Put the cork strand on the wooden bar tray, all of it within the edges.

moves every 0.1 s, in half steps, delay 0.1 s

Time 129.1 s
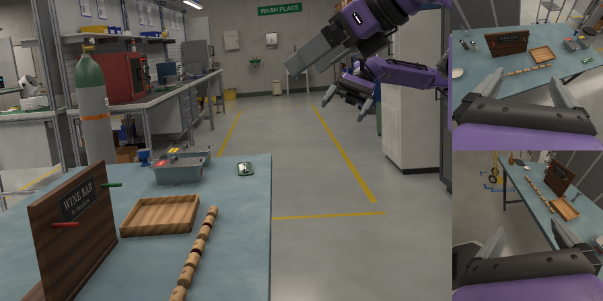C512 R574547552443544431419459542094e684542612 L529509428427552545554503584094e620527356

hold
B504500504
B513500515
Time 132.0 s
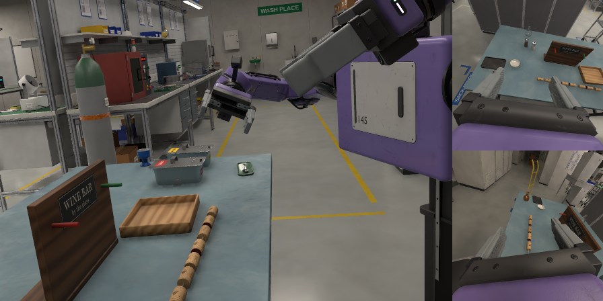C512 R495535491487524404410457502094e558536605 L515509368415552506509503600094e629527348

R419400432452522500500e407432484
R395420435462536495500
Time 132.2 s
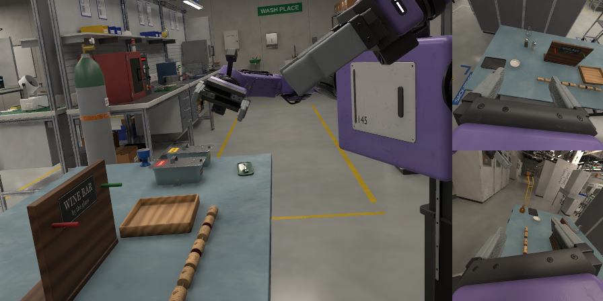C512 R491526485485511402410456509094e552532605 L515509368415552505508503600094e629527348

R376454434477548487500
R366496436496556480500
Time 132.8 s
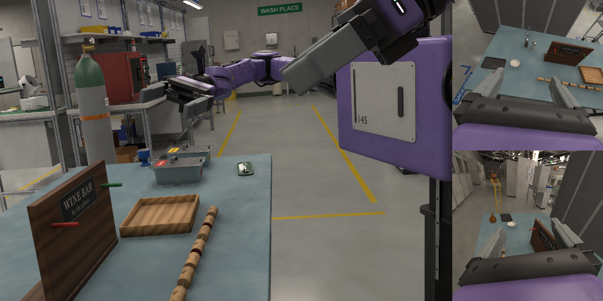C512 R464525471451511414416468544094e529515595 L515509368415552505508503600094e629527348

R504686471592522451500e415444407
R544686484596506447500e424450405
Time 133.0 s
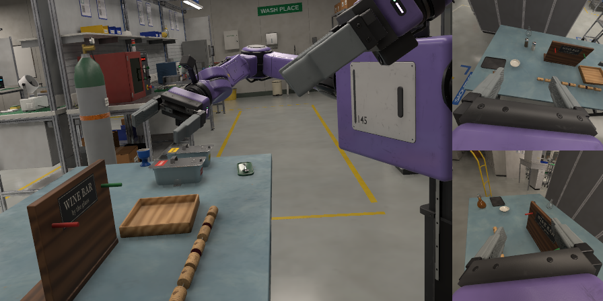C512 R460537467445533424417469546094e522510589 L515509368415552505508503600094e629527348

R580670494595494446500e433456404
R602648506586484446500e444462409
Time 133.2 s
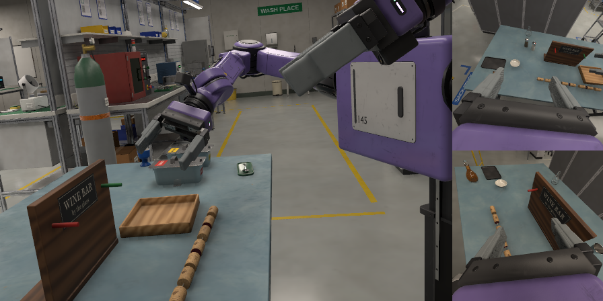C512 R464555466452564440412470538094e513505578 L515509368415552505508503600094e629527348

R613618513577478448500e455470419
R610590516564476453500e465474431
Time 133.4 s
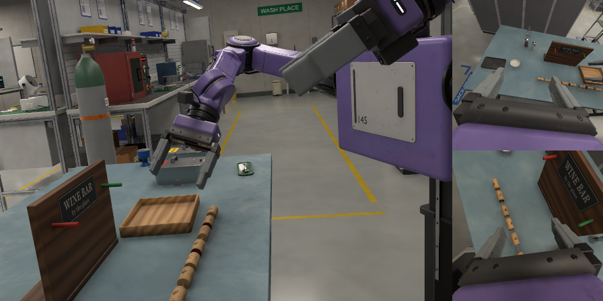C512 R470563466461577450408474530094e511503575 L515509368415552505508503600094e629527348

R594564515550478462500e473482440
R573540512537482471500
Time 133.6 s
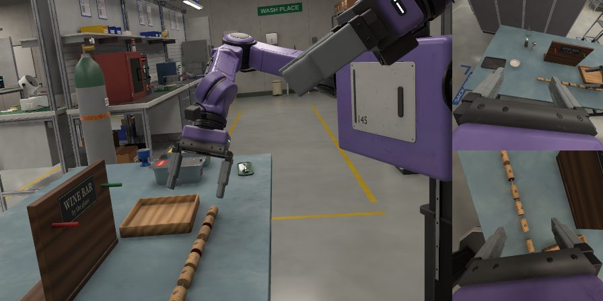C512 R480571468477591464403483519094e507501567 L515509368415552505509503600094e629527348

R546524509522488482500
hold
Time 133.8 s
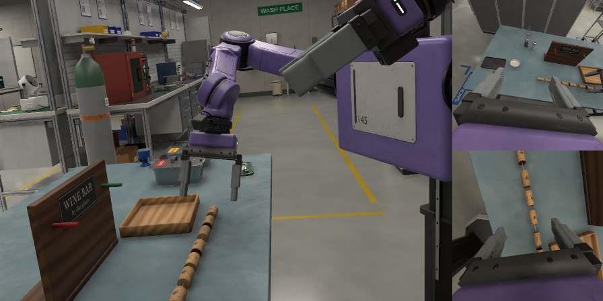C512 R485573468484594471402487514094e506500565 L515509368415552506509503600094e629527348

R510504504
hold
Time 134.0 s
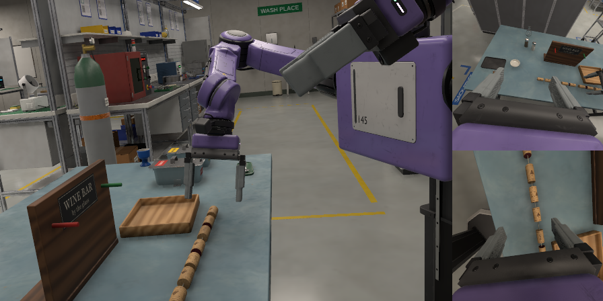C512 R486574469485595472401489512094e506500564 L515509368415552506509503600094e629527348

R501500501501500499500
hold
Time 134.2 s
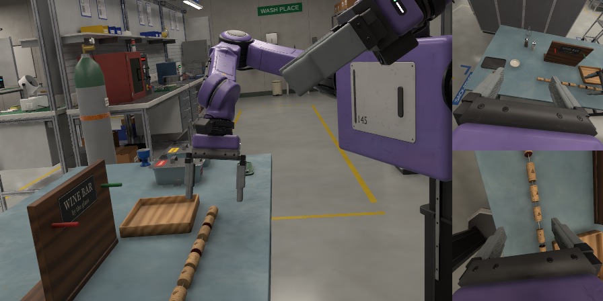C512 R486574469486595472401489512094e506500564 L515509368415552506509503600094e629527348

hold
R494506497500500500493
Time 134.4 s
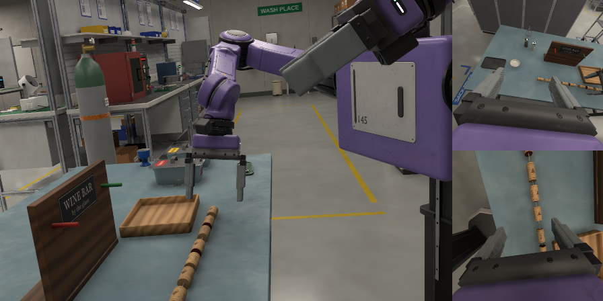C512 R486574469486595473401489512094e506500564 L515509368415552506509503600094e629527348

R489514498500500500470
R476532494
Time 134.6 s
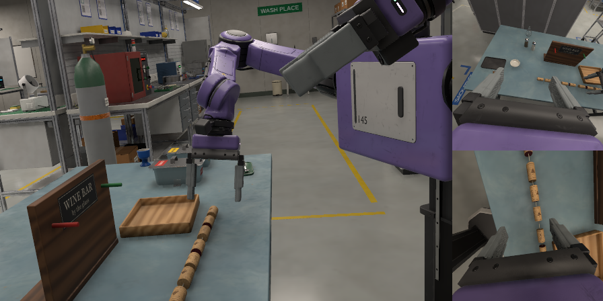C512 R485574469486595473401489512072e506500564 L515509368415552506509503600094e629527348

R466550490500500500480
R458570487
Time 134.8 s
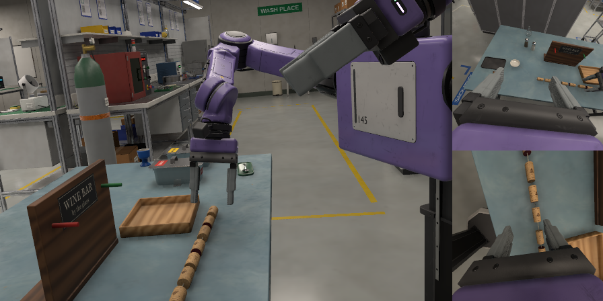C512 R483578468486595473401489512044e504501562 L515509368415552506509503600094e629527348

R457582482
R462584482
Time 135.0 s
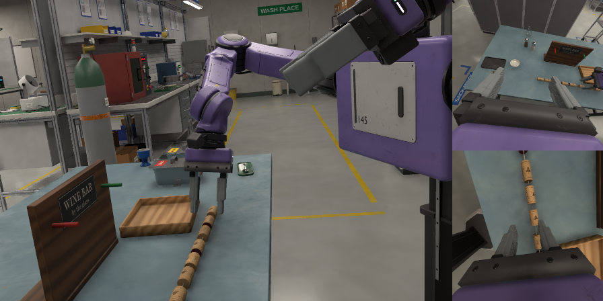C512 R481582467486595473401489512044e503502561 L515509368415552505509503600094e629527348

R469580483
R477568484
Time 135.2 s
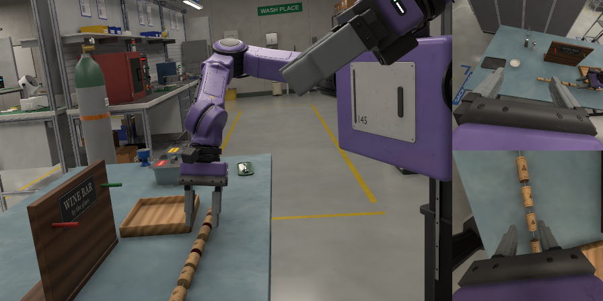C512 R477590465486595473401489512044e501507557 L515509368415552505508503600094e629527348

R485556487
R489544488
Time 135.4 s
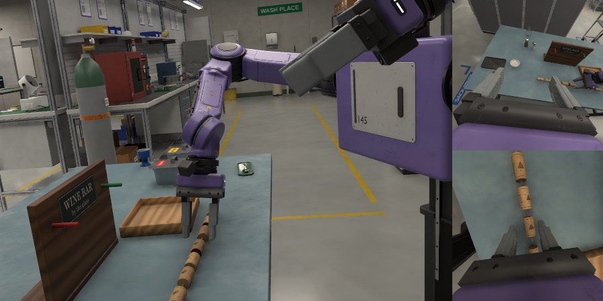C512 R476594464487595473401489512044e500509554 L515509368415552505509503600094e629527348

R492532490
R497520494
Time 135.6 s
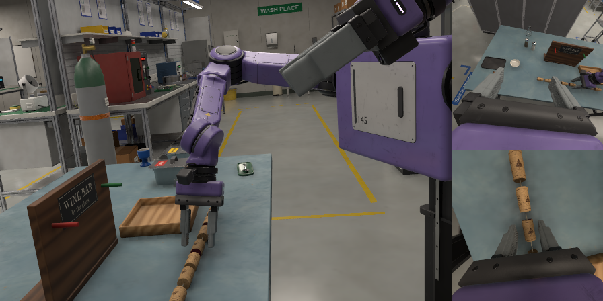C512 R475597464486595473401489512044e499510553 L515509368415552506509503600094e629527348

hold
R500504500
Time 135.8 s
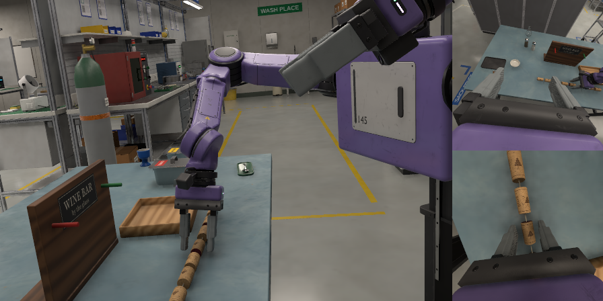C512 R475599463486595473401489512044e499511552 L515509368415552506509503600094e629527348

R500502500500500500460
R500502500500500500460
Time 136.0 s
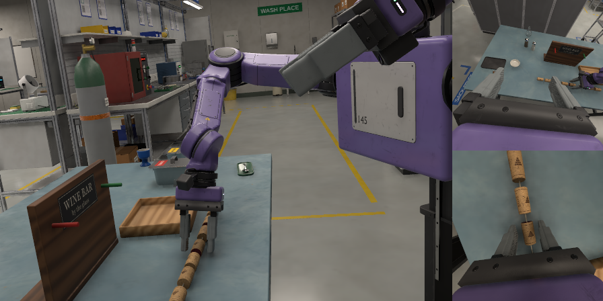C512 R475599463486595473401489512044e499511552 L515509368415552506509503600094e629527348

R500502500500500500461
hold
